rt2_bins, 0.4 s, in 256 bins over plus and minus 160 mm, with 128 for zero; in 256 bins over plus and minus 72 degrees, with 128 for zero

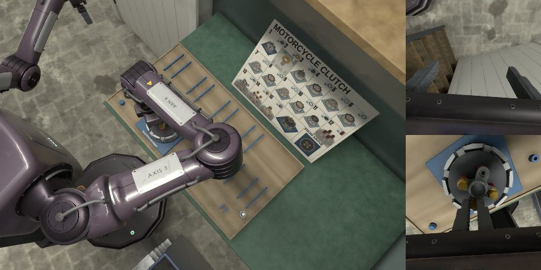R 379 -101 110, 0 0 -100, -58 -81 0, 11. L 545 370 127, 0 1 -100, 50 87 0, 110. Base. Camera 221 -412 1056, 21 15 -97, 60 -80 1

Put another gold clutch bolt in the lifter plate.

0 128 128 128 128 128 40 255 128 128 128 128 128 128 0 128 128 128
